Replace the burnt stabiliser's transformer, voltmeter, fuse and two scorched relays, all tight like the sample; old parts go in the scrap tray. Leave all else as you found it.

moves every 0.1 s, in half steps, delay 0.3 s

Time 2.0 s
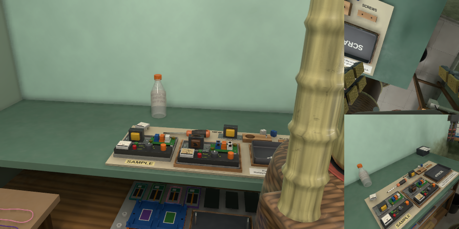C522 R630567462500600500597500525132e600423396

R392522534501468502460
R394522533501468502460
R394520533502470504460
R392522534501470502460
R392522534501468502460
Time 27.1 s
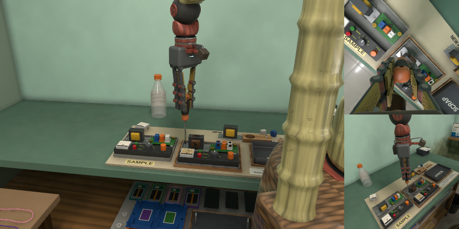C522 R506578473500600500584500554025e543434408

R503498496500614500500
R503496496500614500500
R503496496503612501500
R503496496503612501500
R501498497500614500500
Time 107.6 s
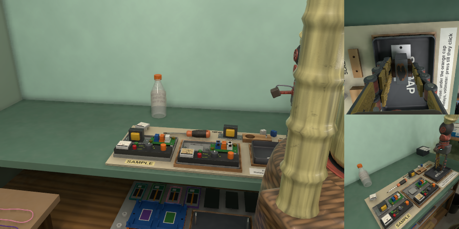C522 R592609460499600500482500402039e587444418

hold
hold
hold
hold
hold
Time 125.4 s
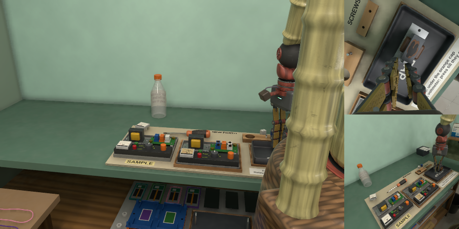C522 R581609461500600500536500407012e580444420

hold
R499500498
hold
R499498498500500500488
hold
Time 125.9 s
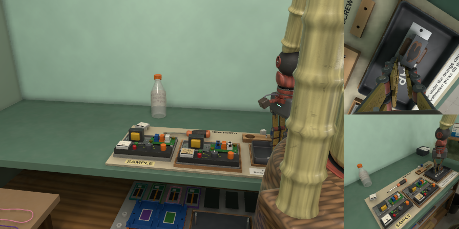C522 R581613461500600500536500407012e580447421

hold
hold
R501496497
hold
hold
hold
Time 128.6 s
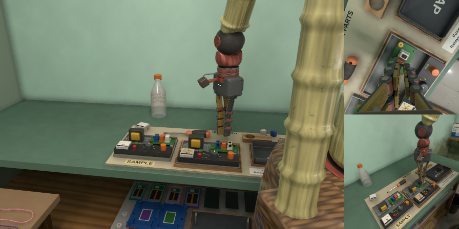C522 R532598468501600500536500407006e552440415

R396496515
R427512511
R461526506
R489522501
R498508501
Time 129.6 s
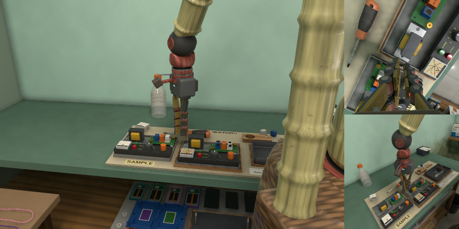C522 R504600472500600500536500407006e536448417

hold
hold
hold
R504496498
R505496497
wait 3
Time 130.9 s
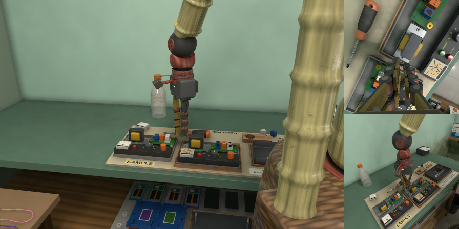C522 R504604472500600500536500407006e536450418

R503510496
R503502496
R503502496
hold
hold
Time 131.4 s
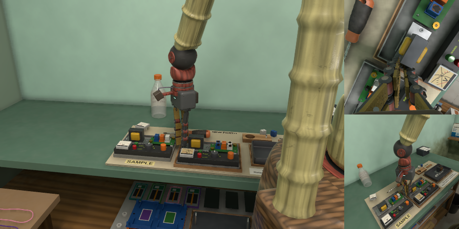C522 R504610473500600500536500407006e535454421

hold
hold
R502498499
R502502499501500502510
R502502499501500502507
hold
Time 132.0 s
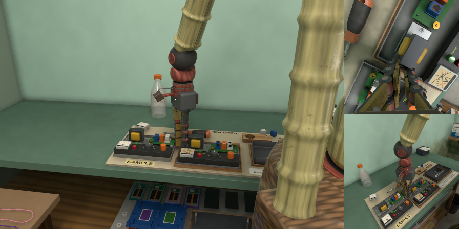C522 R504611473500600500536500407006e534455421

hold
hold
hold
R503498496500500500497
hold
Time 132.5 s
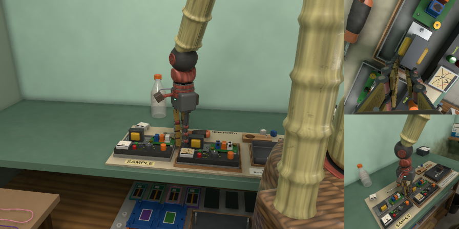C522 R504611473499600500536501407014e535455421

hold
hold
R504474498
R502450499
R501416502500498500500
R505402502500490500500
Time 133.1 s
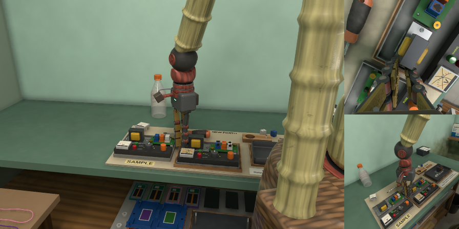C522 R504611472500600500536500407011e535454421

R511406514500458500500
R518428524499426498500
R523458533497404499500
R526482536497396499527
R526494536500392500500
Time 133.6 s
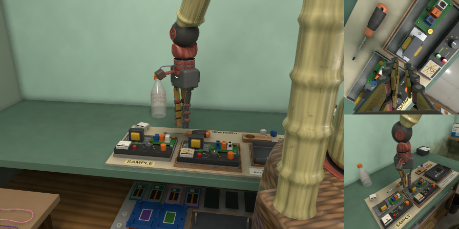C522 R506590475500600501559501420011e540442414

R526494536500392500500
R527494534500392500500
R527494534500392500500
R527494534500392500500
R524494537501392502500
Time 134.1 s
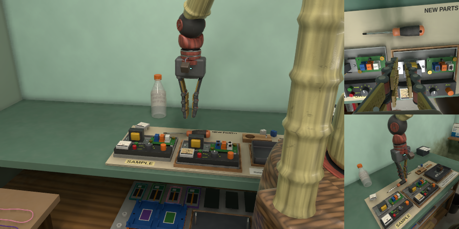C522 R512588485500600500600500498019e543443418

R526496536500392500500
R527502534502392499500
R525516533503396501500
R522536527500408500500
R516544519500438500500
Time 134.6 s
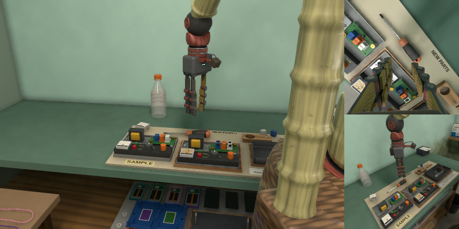C522 R517588494500600500561500579038e547446423

R509542509500470500500
R504526500503492501500
R503508496
hold
R503496496500500500500
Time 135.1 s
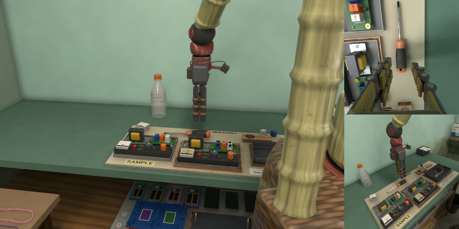C522 R520598499500600499519501598038e547454429

hold
hold
hold
hold
R503514496
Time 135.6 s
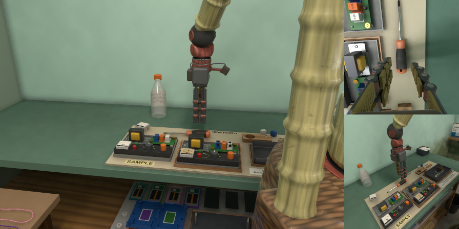C522 R520598498500600500519500598038e547454429

R505534496
R504554494500502500500
R504556498
R502552499
R503540496
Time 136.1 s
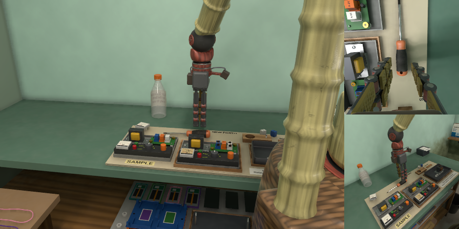C522 R521604498500600500519500598038e546458431

R503522496
hold
hold
R501496497500500500462
hold
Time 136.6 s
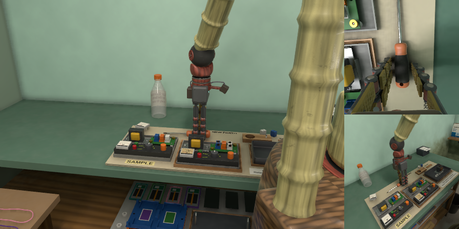C522 R521614498500600500520500598038e545464434

R502496499
hold
R504496498
hold
hold
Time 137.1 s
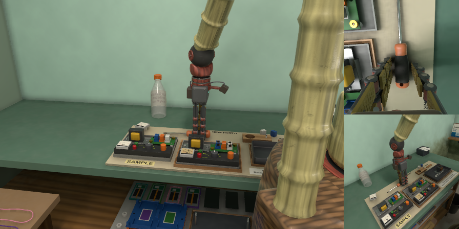C522 R521614498500600500520500598038e545464434

hold
hold
hold
hold
hold
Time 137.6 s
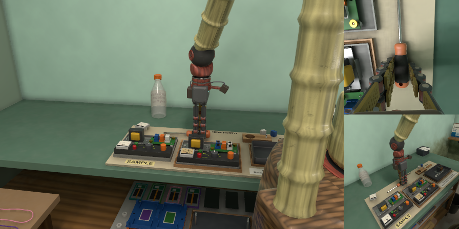C522 R521614498500600500520500598027e545464434

hold
hold
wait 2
R502474499499500498506
R502448499500500496500
R498412501500500491500
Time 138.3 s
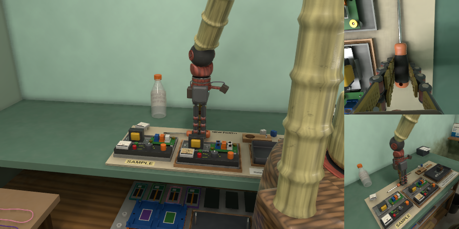C522 R521614498500600500520500598027e545464434

R499394498498500487500
R499382498496500487500
R506384499495500485500
R530394497495498480500
R558410492493498477500
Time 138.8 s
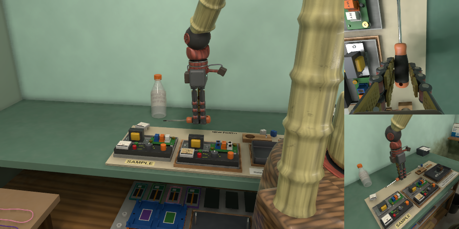C522 R520594498508600499520499598027e544452427

R588436484494496474500
R607458482494496474500
R617472479495494471500
R617474481495494471500
R617472481495494471500
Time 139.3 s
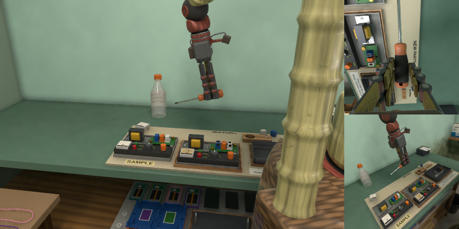C522 R535575496526597496517500599027e548442422

R617472481495496471500
R617472481495496471500
R615474480497496470500
R613474481498494472500
R607476482496494473500
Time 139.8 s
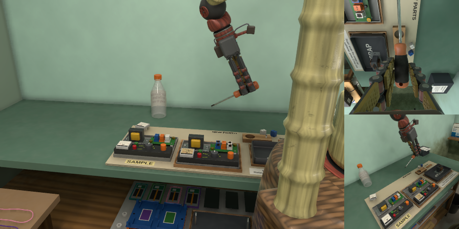C522 R561570492545589494513500599027e553439420

R583488484497496479500
R557506488498498483500
R526522494
R508532498
R499536498499500498500
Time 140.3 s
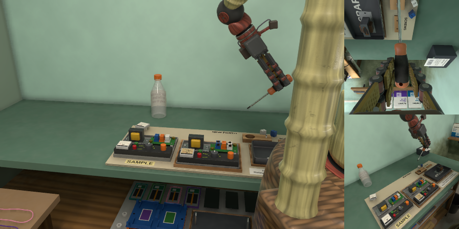C522 R586566489563577494509500600027e560438420

R499536498
R498534496
R499534498502500499500
R499534498
R499536498
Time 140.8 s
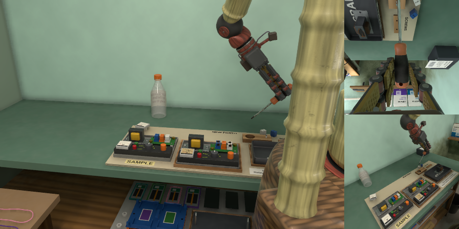C522 R586575489565575494509500600027e558445425

R497534499500498500500
R498536496499498498500
R498534496
R497534499
R496530500
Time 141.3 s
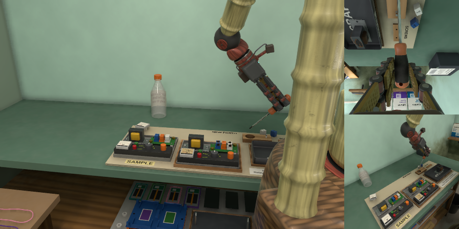C522 R585584489566575494509500600027e557450428

R491524500501500502500
R479502499502500514500
R467476500504500531500
R459460502506500544500
R453460500504500549500
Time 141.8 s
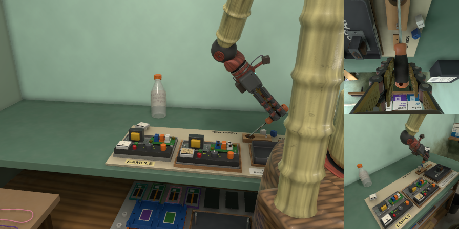C522 R583592489565576494509500600027e555455431

R451468504503500552500
R450474506505502551500
R446478508505502551500
R447482505505500551500
R453486505504500545500
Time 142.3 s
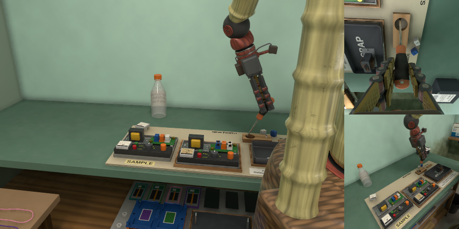C522 R571584490532595497509500600027e563440422

R465492501504500536500
R480494501503500521500
hold
R496496497500500504500
hold
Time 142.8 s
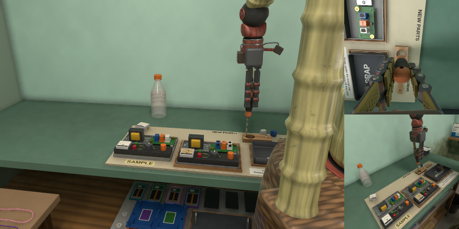C522 R561582491502600500509500600027e569436419

hold
R501496497
R507494497501500502490
R515492495
R517480494
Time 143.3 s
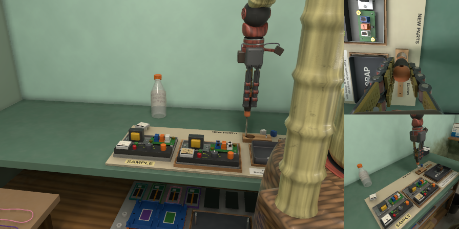C522 R561581491500600500509500600026e569436419

R509464496
R489456496
R464466491
R451484486
R455492489
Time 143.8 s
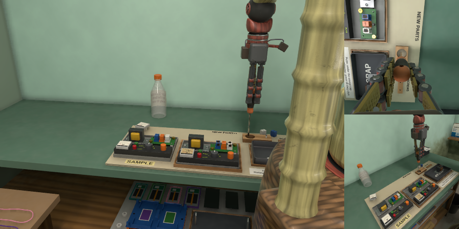C522 R563577491500600500509500600026e571433417

R470494492
R486494494
hold
R503496496
hold
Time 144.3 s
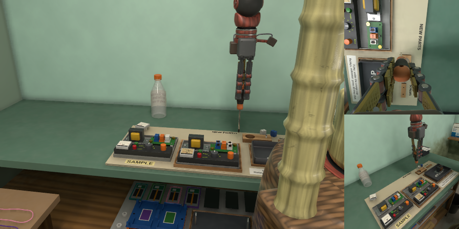C522 R553574488500600500509500600026e566431414

hold
hold
hold
R493476495500492500500
R480458490500480500500
R447452481500452500500
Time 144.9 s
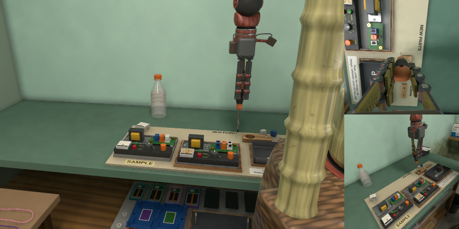C522 R553574488500600500509500600026e566431414

R415464472500424500500
R396474468500406500500
R390482466500402500500
R390484466499402503500
R392484465499402503500
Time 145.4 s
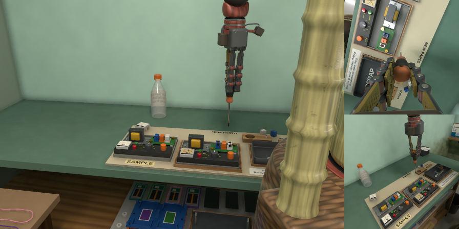C522 R538565483501600500462500593026e560426407

R397488465499402503500
R404498466499408503500
R433514477499436503500
R464526486499466503500
R491524495499486503500
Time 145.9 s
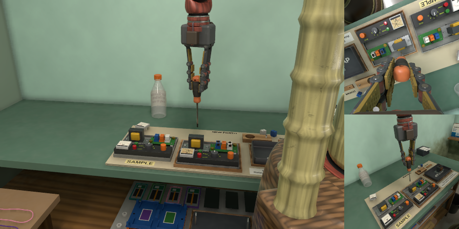C522 R511563475500600500406500533026e548426403

R499510498
hold
R503496496
hold
hold
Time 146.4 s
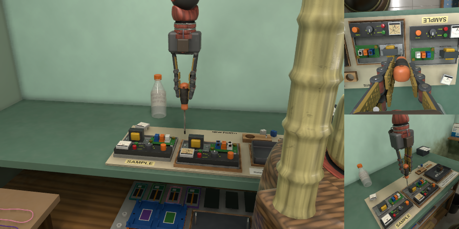C522 R505568473499600500402499517026e545429405

hold
hold
hold
R504516498
R504536498
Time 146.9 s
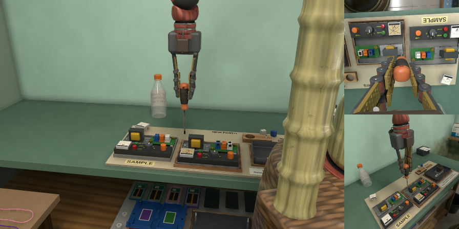C522 R505568473499600500402499518026e545429405

R504548498
R503540501
R504530498502500499500
R505520496
R503508496
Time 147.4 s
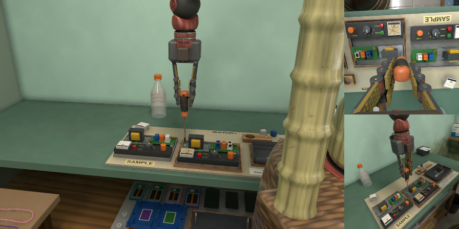C522 R505576474500600500402500518026e543433408

hold
hold
R504504498500542500500
R504504498500586500500
R505506497503612501500
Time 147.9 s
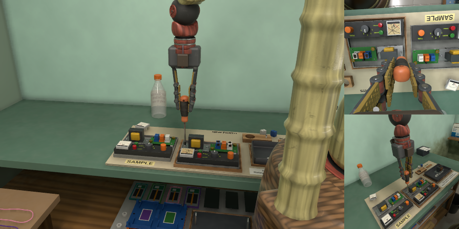C522 R506578473500600500402500518026e542434409

R505506497503614501500
R505506497503616501500
R505506497500616500500
R505506497500614500500
R505506496501614502500
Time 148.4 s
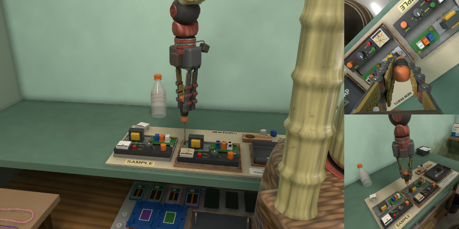C522 R506578473500600500449500586026e542434409

R505506496503614501500
R504506494503616501500
R505506496500616500500
R505506496500614500500
R505506496501614502500
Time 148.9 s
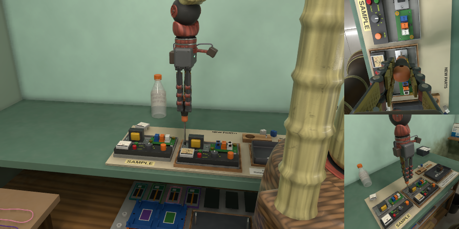C522 R506578473500600500543500590026e542434409

R504506494503614501500
R502506495502616499500
R502506495502616499500
R502506495500614500500
R502506495501614502500
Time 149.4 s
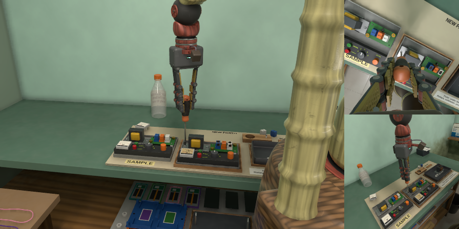C522 R506578473500600500599500514026e542434409

R502506495501614502500
R500506496503614501500
R501506497500614500500
R501506497500616500500
R501506497501616502500
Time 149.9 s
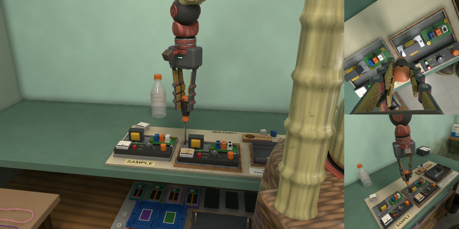C522 R506578473500600500567500426026e542434409

R503504496503608501500
R503496496503570501500
R503488496501524502500
R503486496500464500500
R505488496500418500500
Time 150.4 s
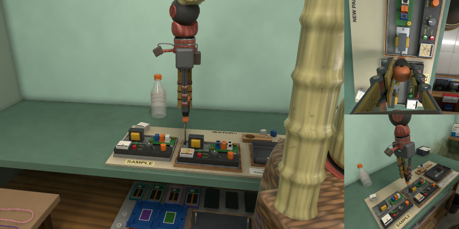C522 R506578473500600500488500401026e542434409

R505494496500392500500
R505496497500386500500
R504496498500386500500
R504496500500388500500
R504496500500388500500
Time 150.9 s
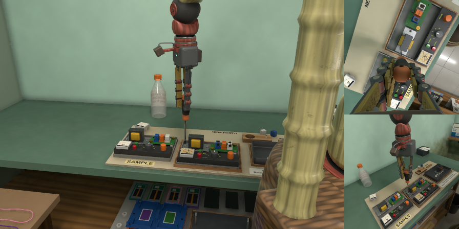C522 R506577472500600500547500412026e543433408

R506496499500386500500
R504496498500386500500
R504496498500386500500
R503498501499388498500
R504498500499388498500
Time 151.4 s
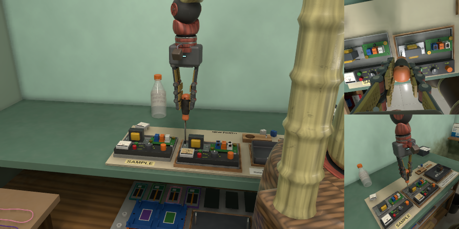C522 R506577473500600501598500481026e543433408

R503498501500386500500
R502496499498386501500
R502496499500386500500
R503496501500386500500
R502498499500386500500
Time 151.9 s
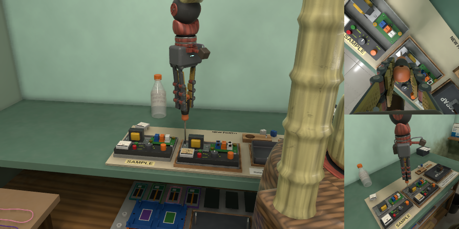C522 R506577473500600500571500571026e543433408

R502496499500388500500
R502496499500388500500
R502496499500386500500
R502498499498386501500
R499498498498386501500
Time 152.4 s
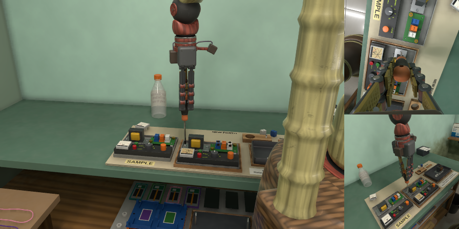C522 R506577473500600500471500596026e543433408

R499498498500386500500
R501498497501394502500
R503504496501430502500
R503510496
hold
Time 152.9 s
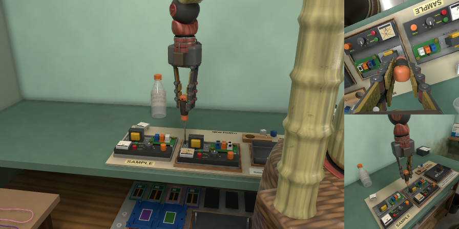C522 R506578474500600500408500538026e542434409

R502506499500500500500
hold
hold
R504504498500544500500
R504504498500588500500
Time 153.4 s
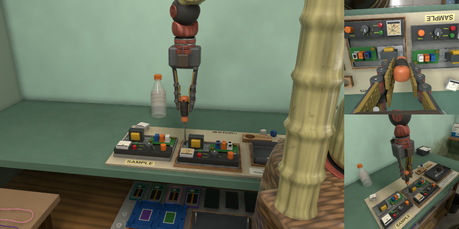C522 R506578473500600500402500517026e542435409

R505504497503614501500
R505504497503616501500
R505504497501616502500
R505504497500616500500
R505504497500616500500
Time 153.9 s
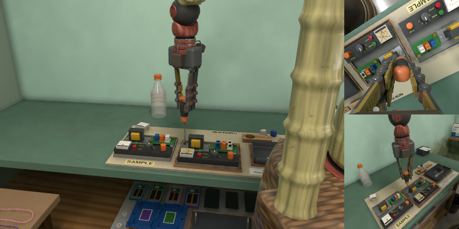C522 R506579473500600500433500575026e542434409

R505504496500616500500
R505504496500616500500
R504504494502614499500
R504504494502614499500
R504504494501616502500
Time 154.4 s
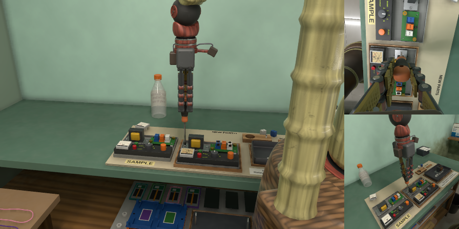C522 R506579473500600500516500599026e542435409

R505504496501616502500
R503504496501616502500
R503504496500616500500
R502504495500616500500
R502504495501616502500
